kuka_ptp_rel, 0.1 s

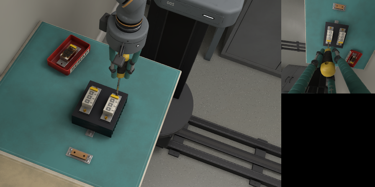R joints 68 -79 26 97 -18 68 121, 481 -75 1040, -1 0 -100, 78 -63 -1, 28. Torso joints 812. Base. Camera 1113 77 1915, -55 -7 -83, -33 93 14

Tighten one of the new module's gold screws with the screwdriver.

PTP_REL {A1 -0.40, A2 0.25, A3 -0.47, A4 0.67, A5 -0.21, A6 -0.42, A7 -10.63}
GRIP(19.4)
